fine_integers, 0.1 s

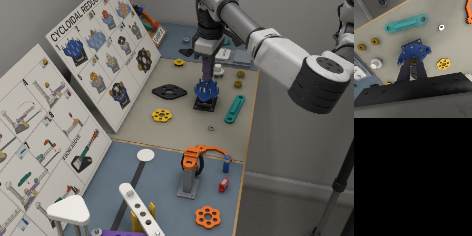R 608 102 100, -1 0 -100, 8 100 0, 16. Camera 399 1013 697, 24 -74 -63, -95 -32 2
60782,10247,9961,-1199,-31317,49,1558

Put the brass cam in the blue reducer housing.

60847,10150,9115,-1199,-31319,43,0
